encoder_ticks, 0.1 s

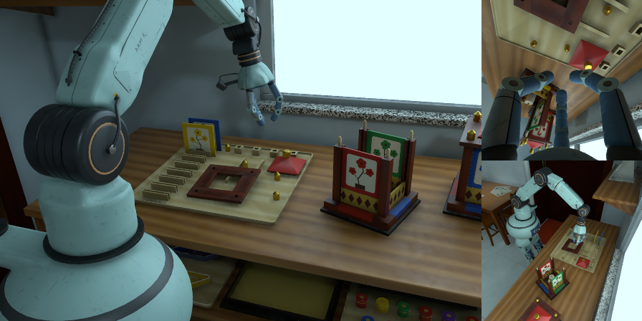R joints 5 42 79 -16 58 14, 580 -105 194, -5 -23 -97, 99 -17 -1, 28, tips 0 -22 147, 19 11 147, -19 11 147. Torso joints 322. Base. Camera -532 -498 660, 82 35 -45, 36 -93 -6
2099,2523,2949,1868,2706,2205,28,0,-22,147,19,11,147,-19,11,147,322,0,0,2048

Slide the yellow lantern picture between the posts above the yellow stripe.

2045,2560,2893,1883,2727,2223,28,0,-22,147,19,11,147,-20,11,146,322,0,0,2048
